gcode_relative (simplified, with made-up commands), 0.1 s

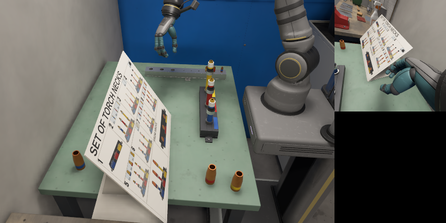R 468 -51 224, -26 18 -95, 72 69 -7, 28, tips 13 19 105, 21 59 106, 5 59 106. Base. Camera 402 747 627, 7 -76 -64, -100 -9 0

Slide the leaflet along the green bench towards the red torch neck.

G91 G1 X9.9 Y8.5 Z-7.1 A3.3 B3.0 C-6.8 S28.0
